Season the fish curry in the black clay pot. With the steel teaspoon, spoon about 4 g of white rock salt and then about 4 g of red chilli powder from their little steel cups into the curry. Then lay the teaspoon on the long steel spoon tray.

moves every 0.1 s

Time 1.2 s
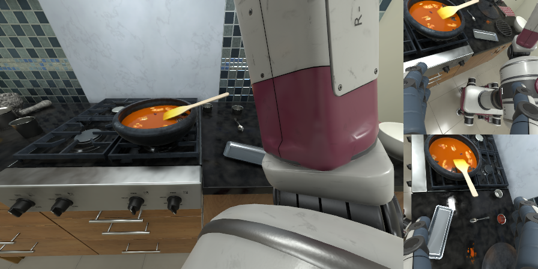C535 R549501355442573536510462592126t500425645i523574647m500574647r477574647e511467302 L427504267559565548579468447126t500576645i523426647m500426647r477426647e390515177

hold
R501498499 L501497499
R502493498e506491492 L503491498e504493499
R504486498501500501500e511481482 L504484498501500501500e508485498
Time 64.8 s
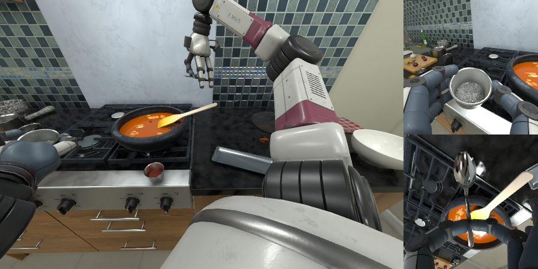C535 R490531398477597506563519424000t500489629i523591637m500506630r477592637e560512355 L411546311441515580581519556057t500538645i523472646m500463647r477468647e395573216

R485498467502474502500 L502505499504501514500
R485500464502474502500t500502499m500494496 L502505499504501514500
R484501460502473502500 L502505499505501513500
R483503457501473502500 L502505499505501513500e499509489
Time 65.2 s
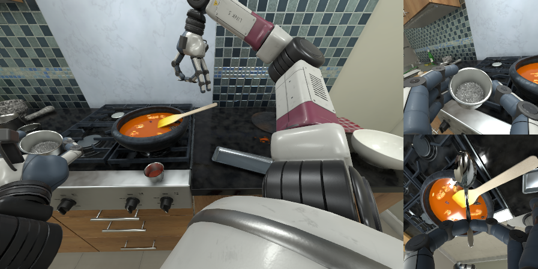C535 R483531382473596500586524455000t500488629i523591637m500506630r477592637e562514355 L412547311441498581576531557057t500538645i523472646m500463647r477468647e393574211

R483505455501472501500 L502505499505501514500
R483506453501472501500 L501506499505501514500
R483506452501471502500 L501506499504502514500
R483506452501471502500 L501505499504502514500
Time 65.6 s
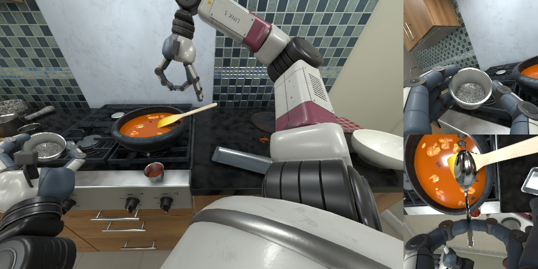C535 R476533361474596491596526495000t500488629i523591637m500506630r477592637e562514355 L413549310445480581570543558057t500538645i523472646m500463647r477468647e393577206

R482506452501471501500 L502505499505501514500
R481506452501472501500 L501505499505501513500
R482506452501472501500 L501505499504501513500
R482506452501472501500 L502505499504501513500e500505491
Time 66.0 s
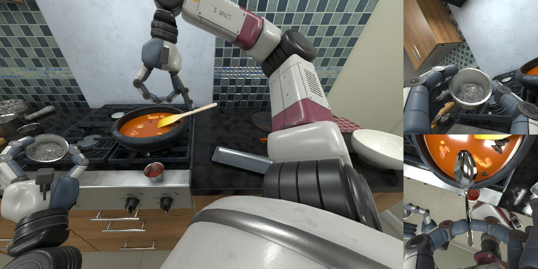C535 R469536341478596483590526536000t500488629i523591637m500506630r477592637e556510355 L414551310452464580561552560057t500538645i523472646m500463647r477468647e392578202

R481506452501473501500 L502505499504501513500
R480505452501474499500 L501505499504501512500
R480505451502474497500 L501504499504501511500
R479506450503475495500 L500503500503501508500
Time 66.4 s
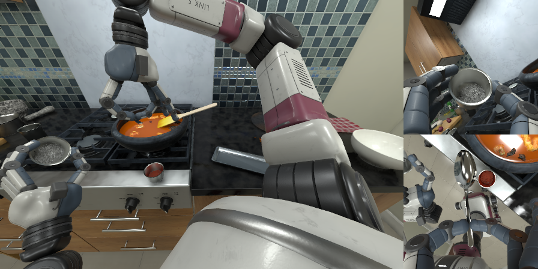C535 R461539320489597480570522568000t500488629i523591637m500506630r477592637e544503354 L415553309460452578552558562057t500538645i523472646m500463647r477468647e392580199

R479506450503475493500e448482489 L500502500501501504500
R478505452503476492500 L500500500500500502500
R478505457503478492500 L500500500
R478506470502483492500
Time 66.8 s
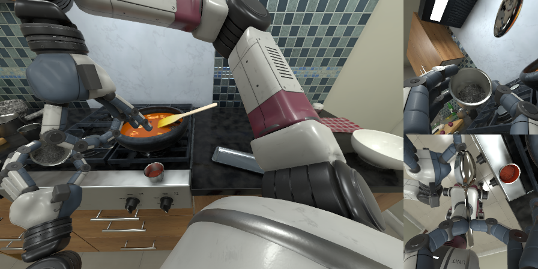C535 R452541300507599485545511589000t500488629i523591637m500506630r477592637e521495347 L415553309461451578551559563057t500538645i523472646m500463647r477468647e392579199

R478506483500489492500
R477506497498495493500
R477506506497499494500
R478506509497500495500
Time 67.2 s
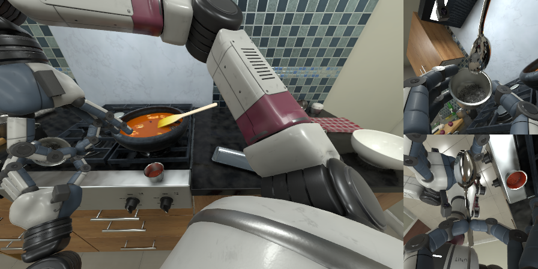C535 R443543299519597483539509592000t500488629i523591637m500506630r477592637e505496342 L415553309461451578551559563057t500538645i523472646m500463647r477468647e392579199

R481506508498500495500
R486504506499500496500
R491503504
R497501502500501499500
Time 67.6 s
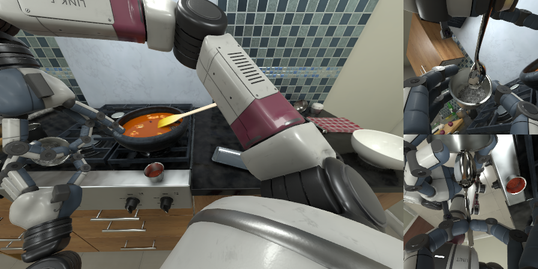C535 R437545302523595481540508591000t500488629i523591637m500506630r477592637e498498339 L415553309461451578551559563057t500538645i523472646m500463647r477468647e392579199

hold
hold
R497502501496501501500 L499500500
R495503503493501502500 L499499500501501501500
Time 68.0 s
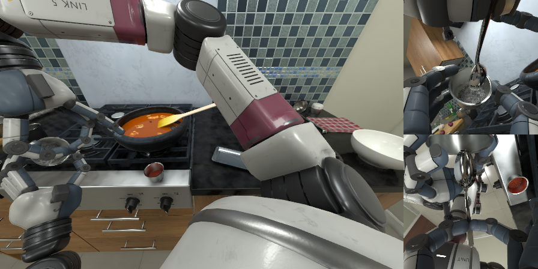C535 R436546302523595477541512590000t500488629i523591637m500506630r477592637e498499340 L414553309461451578551559563057t500538645i523472646m500463647r477468647e391579199

R494503504495501500500 L499499501
R493502503498500499500
R493502502499500499500
R493503502499500499500
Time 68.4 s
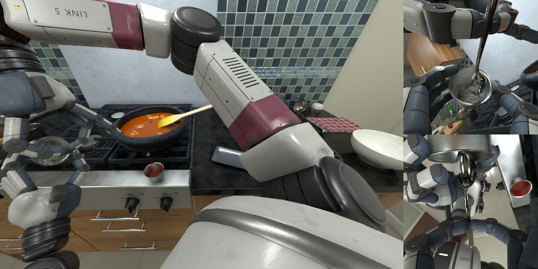C535 R434547303524593473541515590000t500488629i523591637m500506630r477592637e496502340 L414553309462450578551559563057t500538645i523472646m500463647r477468647e391579199

R493502503500500498500
R493501503500500498500
R495501501
hold
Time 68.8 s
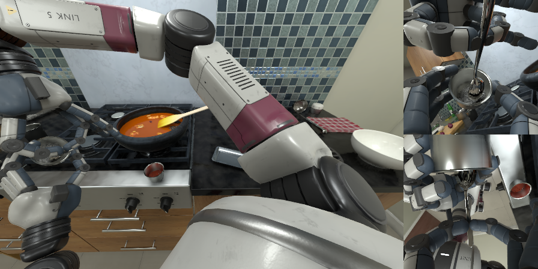C535 R431547304526593473542514590000t500488629i523591637m500506630r477592637e493503339 L414553309462450578551559563057t500538645i523472646m500463647r477468647e391579198

hold
hold
hold
hold
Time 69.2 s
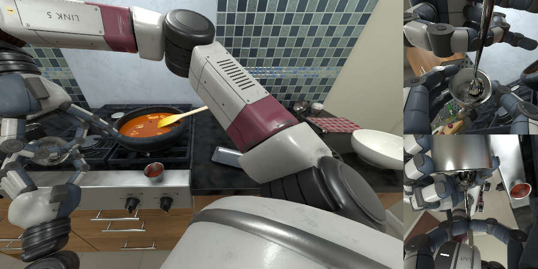C535 R431547304526593473542514590000t500488629i523591637m500506630r477592637e493503339 L414553309462450578551559563057t500538645i523472646m500463647r477468647e391579198

R497501502500500499500
R494501503
R494502502
R498502501500500501500 L500501500501500502500
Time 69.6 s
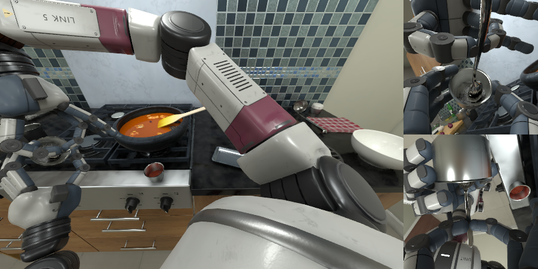C535 R429548305527593473542514590000t500488629i523591637m500506630r477592637e491503338 L414553309462450578551559563057t500538645i523472646m500463647r477468647e391579198

R501505500502500505500 L501502500502500506500
R503508499504500510500t500503499i500499501m500494496r500498501 L501504500503500509500
R503512499505500514500i500498502m500493496r500497502 L500504500505500513500
R503514499506500516500t500504498i500496503m500492495r500496503 L500505500506500515500
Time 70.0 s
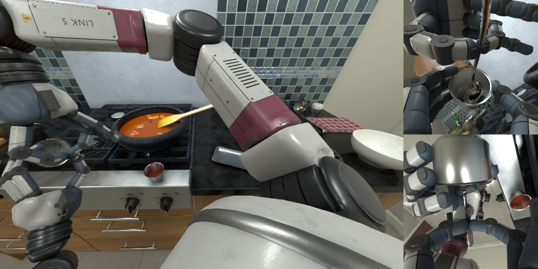C535 R430552305512597479539515591000t500488629i523590638m500505630r477590639e497503342 L414554309471440575541563566057t500538645i523472646m500463647r477468647e391579198

R502514499506500515500t500503499m500495497 L500505501506500515500
R502512499505500514500i500499500r500499500 L500505500505500513500e501502501
R501509499504500511500i500502499r500501499 L499503500504500509500
R501505500503500508500 L500502500502500505500
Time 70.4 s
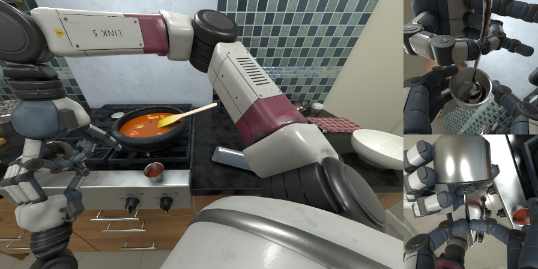C535 R430557304495599485537515592000t500488629i523588640m500505630r477588640e506502346 L415556309481432570531564570057t500538645i523472646m500463647r477468647e391579198

R501503500502500507500i500502498r500503498
R501504499503500509500 L500500500
R501505500505501513500 L500500500500500499500
R501505500506500516500
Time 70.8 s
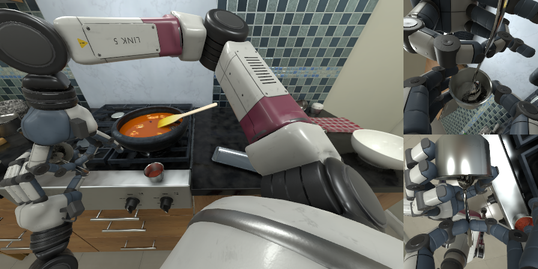C535 R430559304478597492534516593000t500488629i523590638m500505630r477591638e511501348 L415556309482431570530564571057t500538645i523472646m500463647r477468647e391579199

R501504500506500516500 L500499500499500499500
R500504500506500514500 L500499500499500498500
R500503500504500510500
R500501500502500507500 L500500500500500499500
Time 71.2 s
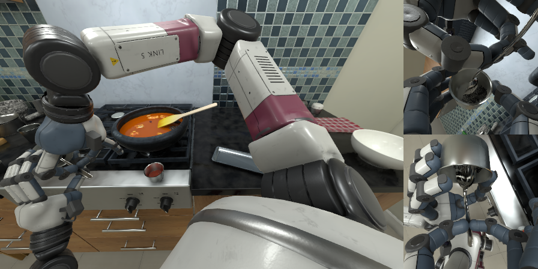C535 R430560305460592498531515594000t500488630i523590638m500505630r477591638e518501350 L415556309481432571532564570057t500538645i523472646m500463647r477468647e391579198

R502499499500500502500
R504498498499500498500 L500500500500500499500
R506497497499500495500
R508496497498500493500 L500499500499500499500
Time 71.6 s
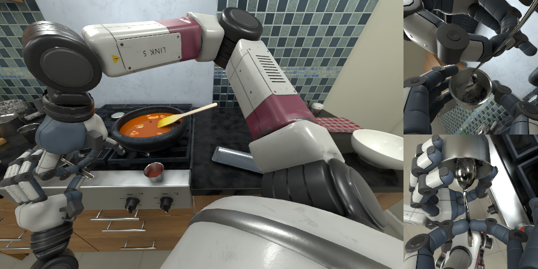C535 R432559304463593497532515594000t500488630i523590638m500505630r477591638e519501350 L415556309480432571532564570057t500538645i523472646m500463647r477468647e391579198

R509495497496500490500 L500499500
R509494496495500489500
R506496497497500492500
R502498499t500503498i500501500m500496498
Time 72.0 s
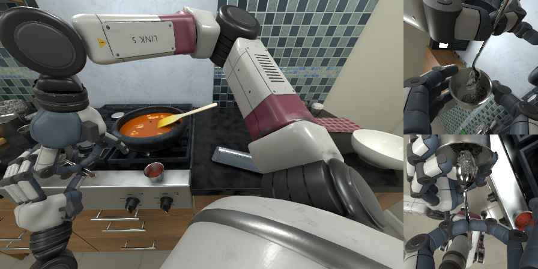C535 R436557302475597493534516593000t500488630i523590638m500505630r477591638e517500349 L415555309479433571533564570057t500538645i523472646m500463647r477468647e391579198

hold
hold
R500500500
hold
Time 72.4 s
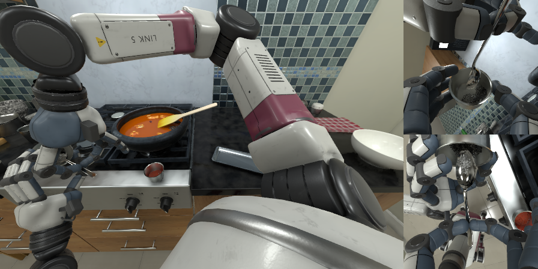C535 R436557302475597493534515593000t500488629i523592638m500505630r477591638e517500349 L415555309480433571533564570057t500538645i523472646m500463647r477468647e391579198

hold
hold
hold
hold
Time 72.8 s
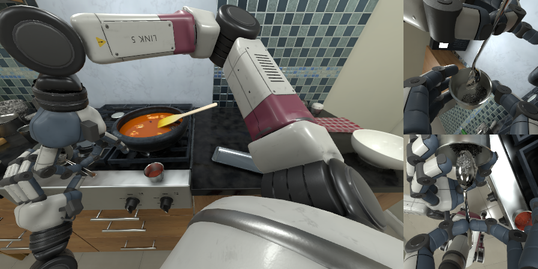C535 R436557302475597493534515593000t500488629i523591638m500505630r477591638e517500349 L415555309480433571533564570057t500538645i523472646m500463647r477468647e391579198

R500500500499500500500
R500500500498500501500
R500500501496499502500i500499501r500499501
R501500501494499502500i500498501
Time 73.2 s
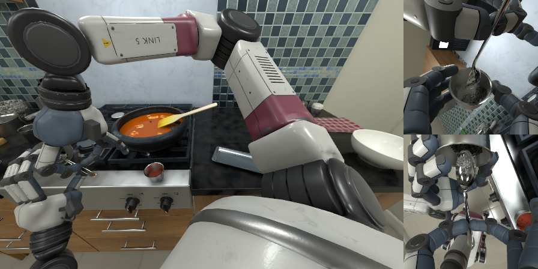C535 R436557302474596489533520592000t500488629i523591638m500505630r477591638e518501350 L415555309480433571533564570057t500538645i523472646m500463647r477468647e391579198

R501500501493499502500r500498501
R500500501493499503500i500498501r500498501
R500500500493498503500i500499501
R500500500493499503500i500499501r500499501
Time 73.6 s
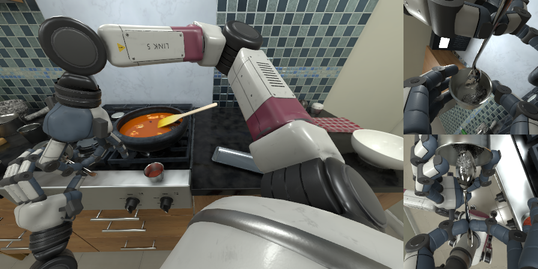C535 R436557302470593478530531590000t500488629i523589639m500505630r477589639e522506354 L415555309480433571533564570057t500538645i523472646m500463647r477468647e391579198

R500500500495499502500
R500501500497499501500
R500500500
hold
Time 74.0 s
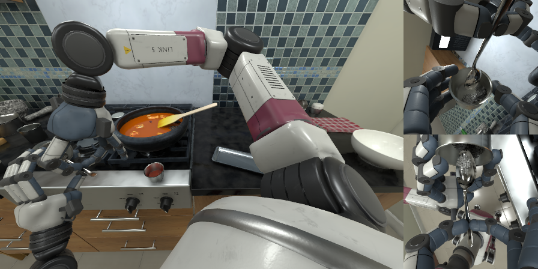C535 R436557302469592474529535589000t500488629i523588640m500505630r477588640e523508355 L415555309480433571533564570057t500538645i523472646m500463647r477468647e391579198

hold
hold
hold
R503501499499500501500
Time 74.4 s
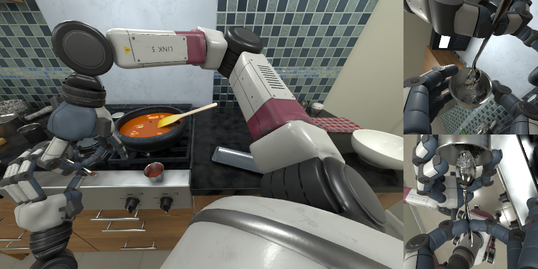C535 R436557302469592474529535589000t500488629i523588640m500505630r477588640e524508355 L415555309480433571533564570057t500538645i523472646m500463647r477468647e391579198

R508501497499500503500t500504497i500499501m500497499r500499500
R515501495498499505500
R519500495496498507500 L500499500500500499500
R517498501496499506500 L500499500499500498500
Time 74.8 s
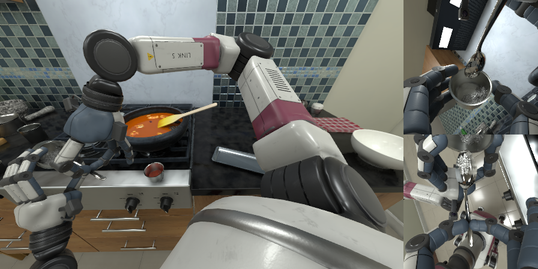C535 R442557301462588470524541588000t500488629i523588641m500506630r477587640e531511357 L415555309479433571533564570057t500538645i523472646m500463647r477468647e391579198

R511494509498499504500i500500499 L500499501498500496500
R504490517499499503500i500501499 L498498500497500491500
R500487523i500500499 L498496500495500487500
R499487526500500501500 L499495501494500485500
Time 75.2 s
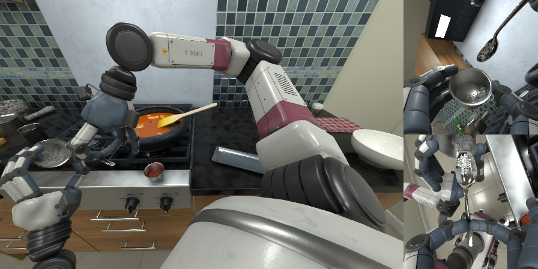C535 R443553308459586468522543587000t500488629i523587640m500506630r477587640e539514359 L414554310470441575542562566057t500538645i523472646m500463647r477468647e391579198

R498486526501500501500 L498495501493500483500
R497487524 L498495501493500482500e502502502
R498489521 L498495501493499482500
R499492516 L498497501494499485500
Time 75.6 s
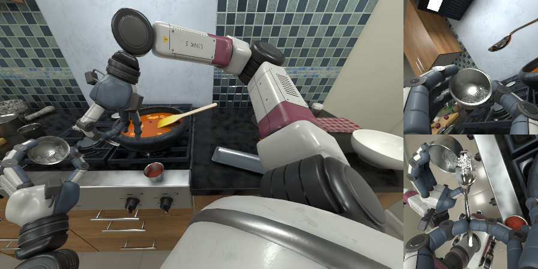C535 R442548318459586469522543588000t500488629i523587640m500506630r477587640e541515359 L413553310456459580558555560057t500538645i523472646m500463647r477468647e392580199

R499495510501501501500 L499497500495500489500
R499498504 L499497500496500490500
R500499501 L498497500497500491500
L499497501497500491500
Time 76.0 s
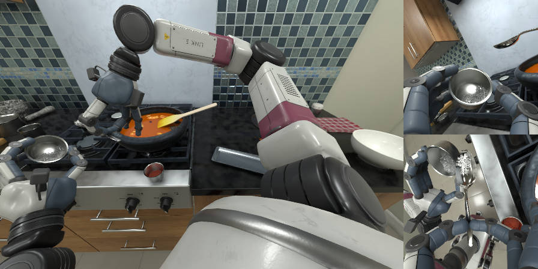C535 R442547320458585470522542588000t500488629i523587640m500506630r477587640e541515359 L412552310451470582565550557057t500538645i523472646m500463647r477468647e391578200

L498497501496500490500
L499497500496500490500
L499497500496500491500
L499497501496500491500
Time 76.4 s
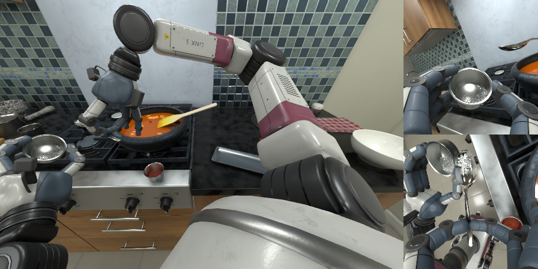C535 R442547320458585470522542588000t500488629i523587640m500506630r477587640e541515359 L411551311448482584572543554057t500538645i523472646m500463647r477468647e391576202

L498496501496500490500e501498505
L498497500496500490500e501499505
L498497500497500491500
L498497501497499491500
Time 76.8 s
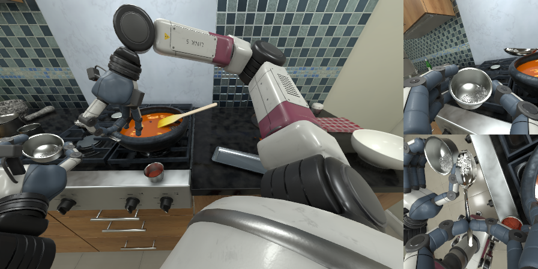C535 R442547320458585470522542588000t500488629i523587640m500506630r477587640e542515359 L410550311446494584578535552057t500538645i523472646m500463647r477468647e391575204

L499497501496500491500
L499497501496500490500
L498497500496500490500
L497496501495500487500
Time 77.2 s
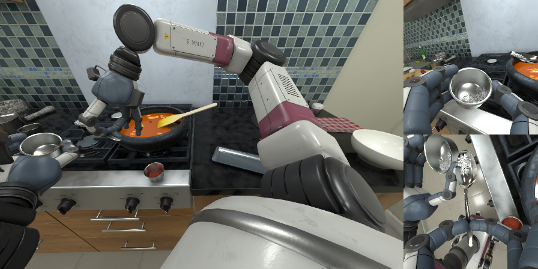C535 R442547320458585470522542588000t500488629i523587640m500506630r477587640e541515359 L410549311446505584582528551057t500538645i523472646m500463647r477468647e391572206

L497495501493500483500
L497494501492500482500e501491511
L496494502493500482500
L496495502494499484500
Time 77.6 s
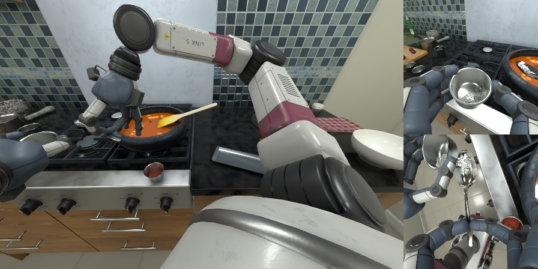C535 R442547320458585470522542588000t500488629i523587640m500506630r477587640e542515359 L408547312451529582587509549057t500538645i523472646m500463647r477468647e391568210

L497495501494499486500
L498497501496500490500
L498498501498500494500
L499499500499500497500
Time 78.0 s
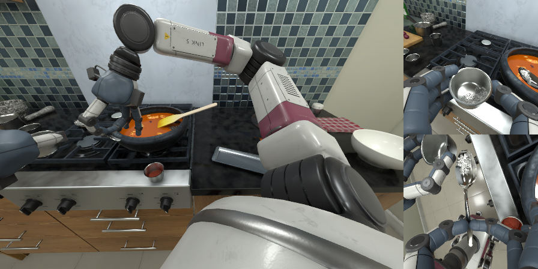C535 R442547320458585470522542588000t500488629i523587640m500506630r477587640e542515359 L408546312455540580587500549057t500538645i523472646m500463647r477468647e391565213

hold
hold
hold
hold
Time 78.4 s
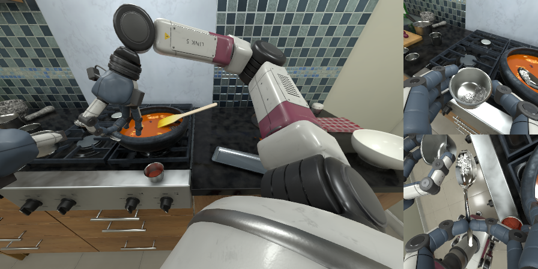C535 R442547320458585470522542588000t500488629i523587640m500506630r477587640e542515359 L408546312456540580587499548057t500538645i523472646m500463647r477468647e391565213

hold
R501500505500498500500
R502500513500496501500
R504500526500493501500
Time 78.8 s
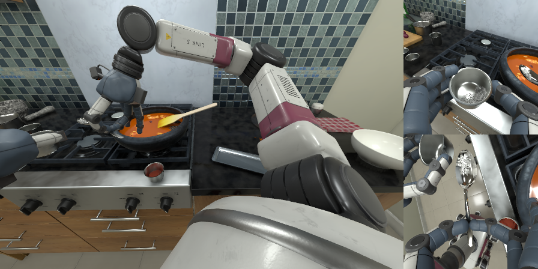C535 R443547324458585468518542589000t500488629i523587640m500506630r477587640e542516360 L408546312456540580587499548057t500538645i523472646m500463647r477468647e391565213

R506499536500489501500
R506499544500487501500
R507501548501487501500
R507502548503487501500
